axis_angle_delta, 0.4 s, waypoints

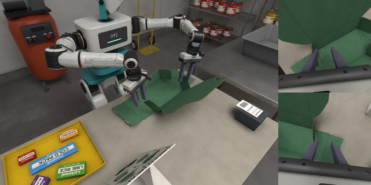R 521 -103 129, 6 18 -98, 16 -97 -17, 48. L 541 233 129, 4 -19 -98, -27 -95 17, 48. Base. Camera 999 -524 734, -58 49 -65, 64 76 1

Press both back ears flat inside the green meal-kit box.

right position: 0.0 0.0 0.0; gripper: 4.5
left position: 0.0 0.0 0.0; gripper: 4.5
base: 0.0 0.0 0.0
